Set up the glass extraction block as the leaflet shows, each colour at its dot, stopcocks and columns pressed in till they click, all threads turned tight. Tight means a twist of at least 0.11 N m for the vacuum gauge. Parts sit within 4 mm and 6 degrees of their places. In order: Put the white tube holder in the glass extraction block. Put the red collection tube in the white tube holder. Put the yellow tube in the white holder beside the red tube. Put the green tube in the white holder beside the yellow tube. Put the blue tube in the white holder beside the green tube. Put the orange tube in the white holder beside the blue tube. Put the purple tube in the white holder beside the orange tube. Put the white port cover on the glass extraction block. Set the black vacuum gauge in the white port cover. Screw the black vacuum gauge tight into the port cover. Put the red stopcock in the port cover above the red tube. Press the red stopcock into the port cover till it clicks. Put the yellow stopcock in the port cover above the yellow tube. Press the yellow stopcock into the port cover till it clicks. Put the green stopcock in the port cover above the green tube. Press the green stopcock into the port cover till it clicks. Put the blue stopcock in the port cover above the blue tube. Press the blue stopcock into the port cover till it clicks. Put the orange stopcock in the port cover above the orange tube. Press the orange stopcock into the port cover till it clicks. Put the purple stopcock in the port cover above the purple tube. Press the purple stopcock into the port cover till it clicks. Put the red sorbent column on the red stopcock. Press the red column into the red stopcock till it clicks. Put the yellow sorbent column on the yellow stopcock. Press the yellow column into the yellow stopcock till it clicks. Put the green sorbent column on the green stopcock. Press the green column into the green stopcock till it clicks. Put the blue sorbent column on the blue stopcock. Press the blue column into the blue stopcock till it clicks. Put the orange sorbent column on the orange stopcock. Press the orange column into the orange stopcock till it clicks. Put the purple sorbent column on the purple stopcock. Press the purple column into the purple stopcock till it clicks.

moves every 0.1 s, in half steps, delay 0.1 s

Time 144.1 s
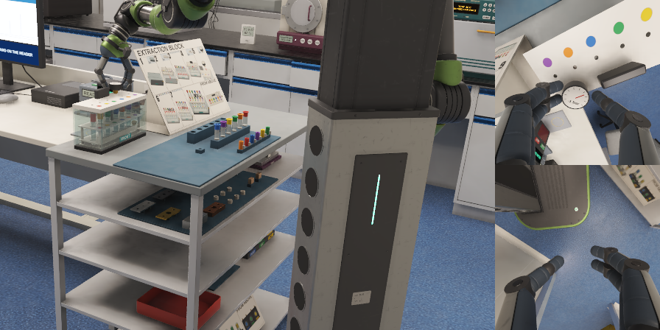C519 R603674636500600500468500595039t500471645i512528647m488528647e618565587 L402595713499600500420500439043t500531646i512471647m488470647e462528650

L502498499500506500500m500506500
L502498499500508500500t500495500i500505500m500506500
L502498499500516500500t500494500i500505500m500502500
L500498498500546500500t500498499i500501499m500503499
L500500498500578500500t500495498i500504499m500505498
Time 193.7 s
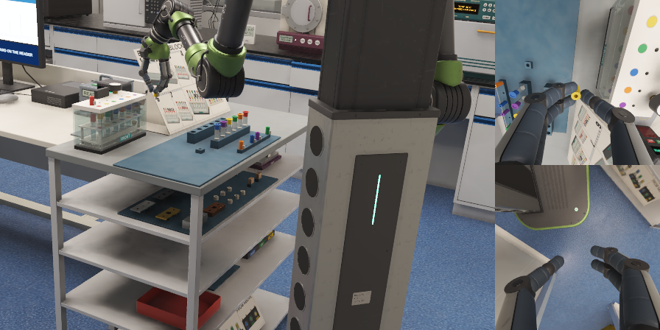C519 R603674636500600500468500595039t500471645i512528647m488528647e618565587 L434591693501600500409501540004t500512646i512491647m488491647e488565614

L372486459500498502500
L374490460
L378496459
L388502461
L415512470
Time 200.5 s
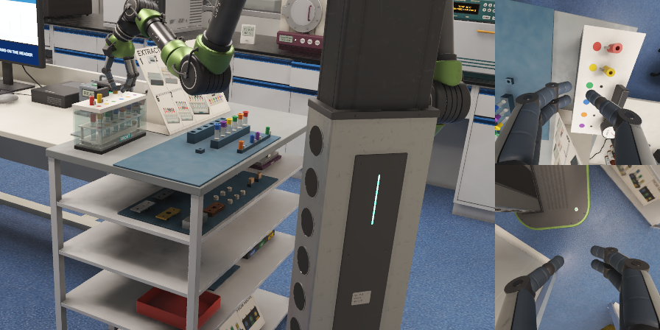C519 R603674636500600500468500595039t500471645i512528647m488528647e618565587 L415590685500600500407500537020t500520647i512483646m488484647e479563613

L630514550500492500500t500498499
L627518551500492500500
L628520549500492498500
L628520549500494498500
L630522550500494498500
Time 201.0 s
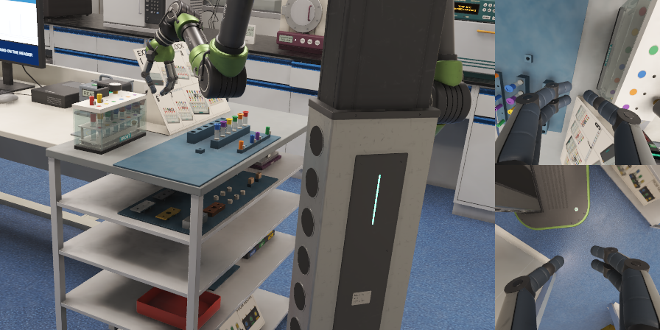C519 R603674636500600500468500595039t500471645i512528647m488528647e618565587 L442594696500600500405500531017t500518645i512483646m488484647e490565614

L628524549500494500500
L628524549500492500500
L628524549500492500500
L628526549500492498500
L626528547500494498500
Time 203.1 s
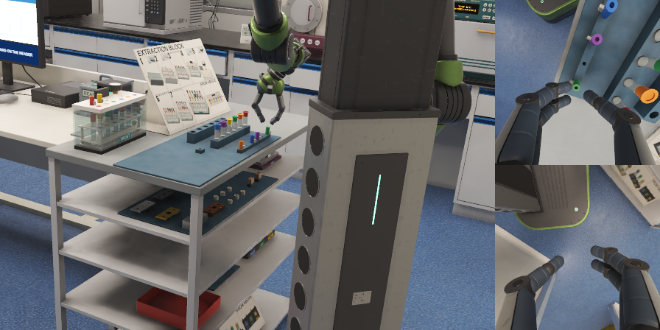C519 R603674636500600500468500595039t500471645i512528647m488528647e618565587 L525619729500600500401500516017t500518645i512483646m488484647e520547644

hold
L495498497
hold
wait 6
L500512498
L500524498
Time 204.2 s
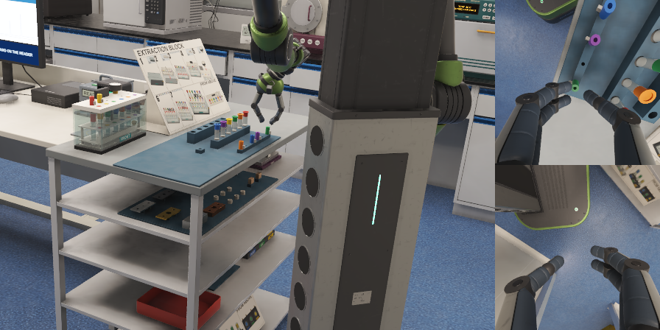C519 R603674636500600500468500595039t500471645i512528647m488528647e618565587 L525619729500600500401500516017t500518645i512483646m488484647e520547644

L501534496
L501532496
L500522498
hold
hold
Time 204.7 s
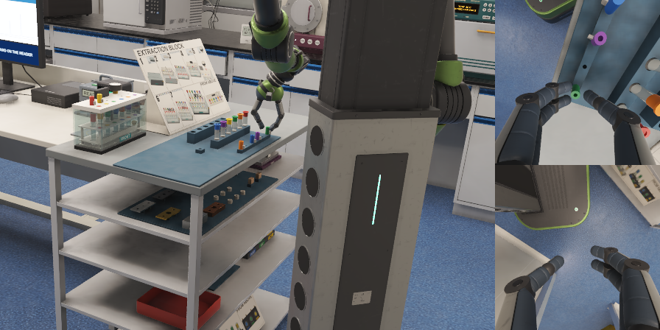C519 R603674636500600500468500595039t500471645i512528647m488528647e618565587 L525625729500600500401500516017t500518645i512483646m488484647e521545646

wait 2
Lt500496500i500505500m500505500
hold
Lt500496500m500505500
Lt500495500i500505500m500505500
Li500505500m500505500
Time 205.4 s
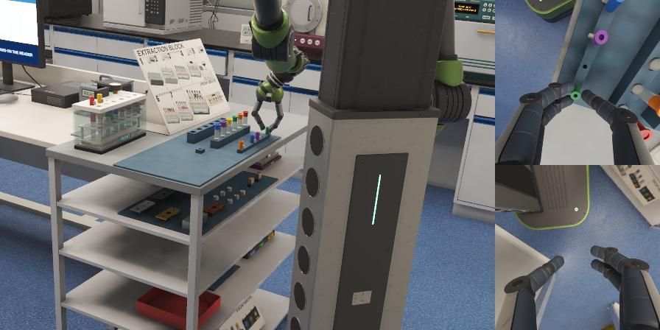C519 R603674636500600500468500595039t500471645i512528647m488528647e618565587 L525626729500600500401500516009t500514645i512487646m488488647e521545646

Lt500495500i500505500m500505500
Lt500499499i500501499m500501499
Lt500498499m500501499
L499488498
L499466498
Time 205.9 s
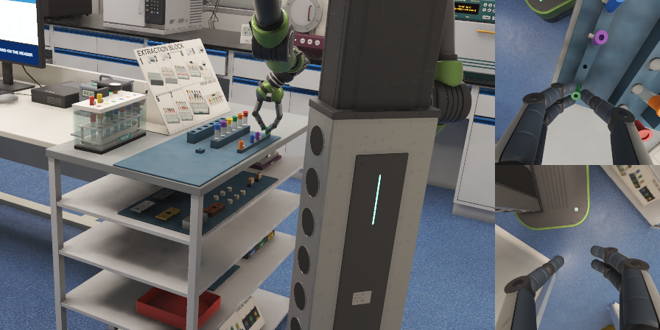C519 R603674636500600500468500595039t500471645i512528647m488528647e618565587 L525626729500600500401500516005t500512646i512490647m488490647e521545646

L489442495
L472424489
L447420480
L419424471500500502500
L396434463
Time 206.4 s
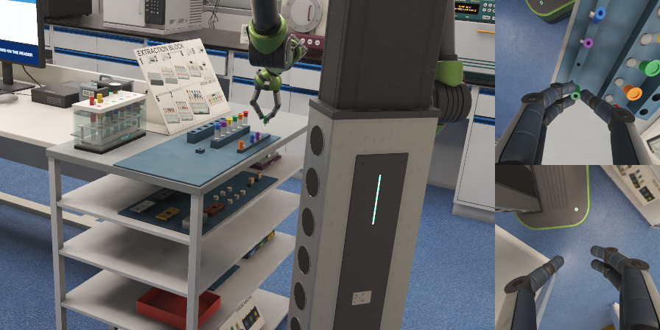C519 R603674636500600500468500595039t500471645i512528647m488528647e618565587 L522615728500600500401500516005t500512645i512489646m488490647e518550641

L382442460501498504500
L378452459
L376458458501498504500
L376462458
L375466458499498504500
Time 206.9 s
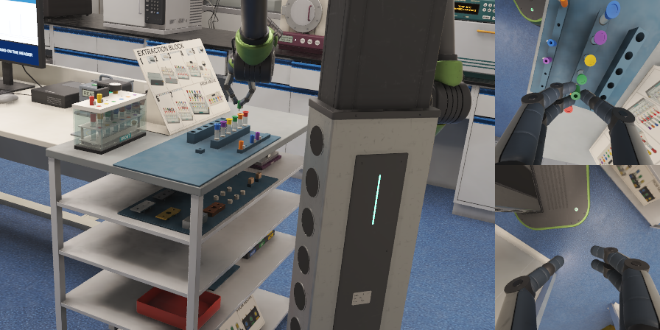C519 R603674636500600500468500595039t500471645i512528647m488528647e618565587 L498603720498600501401498515005t500512645i512489646m488490647e508558631

L375468458499498506500
L373472457
L373472457500500506500
L373476455
L375476456501500504500
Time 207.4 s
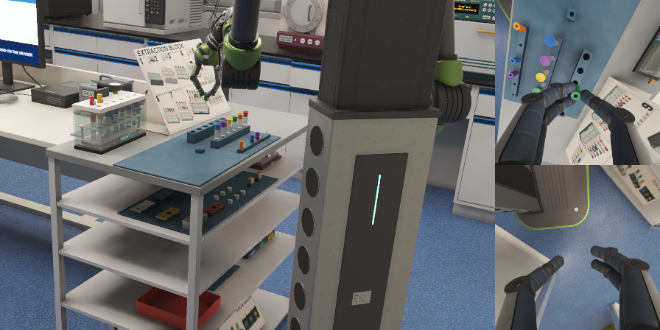C519 R603674636500600500468500595039t500471645i512528647m488528647e618565587 L474597712496600500401496515005t500512645i512489646m488490647e499561625

L375478456501498504500
L373480457501498504500
L373482457501498504500
L373484457501498504500
L373484457500498506500
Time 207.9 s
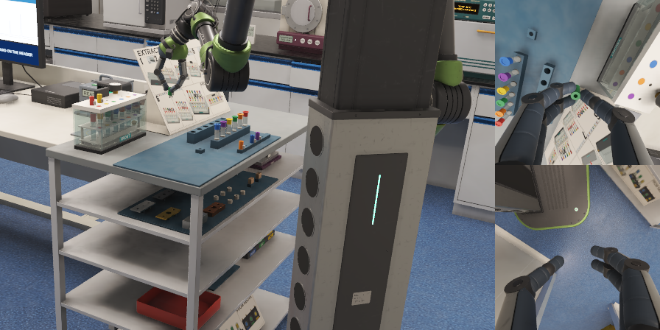C519 R603674636500600500468500595039t500471645i512528647m488528647e618565587 L446592703493600501401493514005t500512645i512489646m488490647e491562621

L373486457
L373488457501500504500
L375492458501500504500
L380498459501498504500
L402506465501498504500
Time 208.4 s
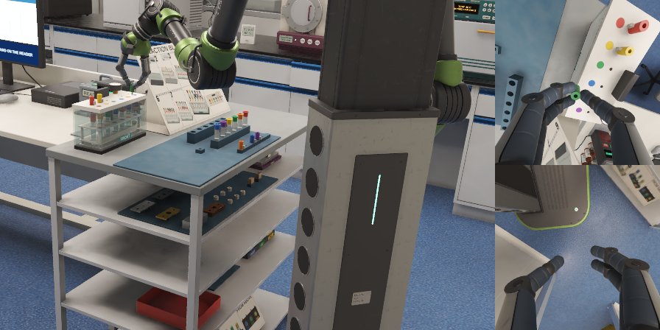C519 R603674636500600500468500595039t500471645i512528647m488528647e618565587 L416589694490600501401490513005t500512645i512489646m488490647e481561620

L428516474
L459516483501500504500
L482512491
hold
hold
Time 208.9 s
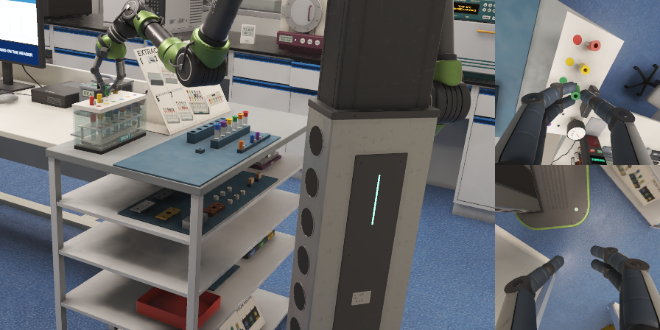C519 R603674636500600500468500595039t500471645i512528647m488528647e618565587 L401592689488599501401488512005t500512645i512489646m488490647e476560619

hold
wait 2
L502496499
L504496499
hold
hold
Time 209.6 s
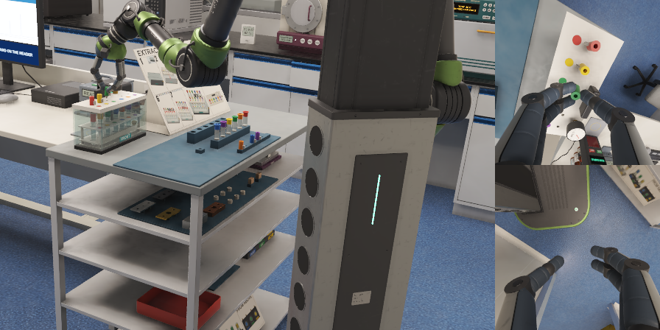C519 R603674636500600500468500595039t500471645i512528647m488528647e618565587 L401592689488599501402488512005t500512645i512489646m488490647e476560619

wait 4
L502504500
L502508500
L502510500
L502508500
L500508498
